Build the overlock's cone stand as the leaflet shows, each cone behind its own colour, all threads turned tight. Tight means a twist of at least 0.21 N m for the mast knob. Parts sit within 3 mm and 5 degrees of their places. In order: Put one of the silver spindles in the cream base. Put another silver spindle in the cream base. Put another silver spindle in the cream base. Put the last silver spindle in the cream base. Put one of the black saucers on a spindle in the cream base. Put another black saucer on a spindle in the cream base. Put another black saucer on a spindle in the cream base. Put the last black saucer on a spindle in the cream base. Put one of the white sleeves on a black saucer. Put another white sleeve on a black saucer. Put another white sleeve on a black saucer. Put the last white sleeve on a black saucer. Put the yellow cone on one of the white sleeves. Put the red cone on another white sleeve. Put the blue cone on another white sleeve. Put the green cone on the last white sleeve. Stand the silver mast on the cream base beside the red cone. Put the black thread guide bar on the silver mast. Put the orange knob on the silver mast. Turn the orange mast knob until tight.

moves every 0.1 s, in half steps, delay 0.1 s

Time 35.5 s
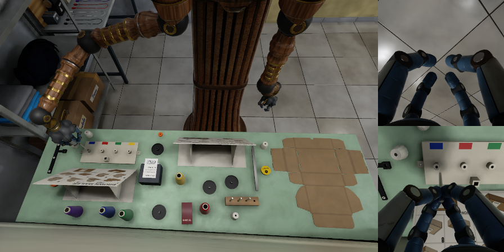C563 R317762359501600500568499426001t500491679i511500679m500511679r490500679e366668447 L647891493500600500400500505029t500524678i525500679m500475679r475500679e599747439

R502520501
R504504502
hold
hold
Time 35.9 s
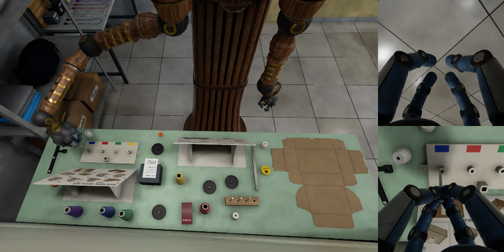C563 R317767360500600500568500426001t500491679i511500679m500511679r490500679e367670447 L647891493500600500400500506029t500524678i525500679m500475679r475500679e599747439

hold
Ri465503472m501463470
R504496500
R507496499
hold
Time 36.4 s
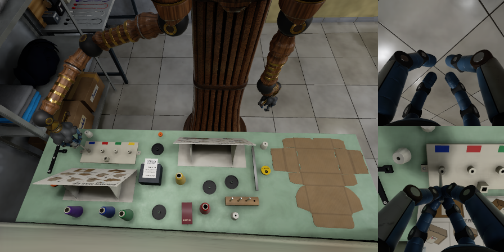C563 R317767359500600500568500426001t500491679i510500679m500511679r490500679e367670447 L647891493500600500400500505029t500524678i525500679m500475679r475500679e599747439

hold
R504506502
R505516502
R505518502
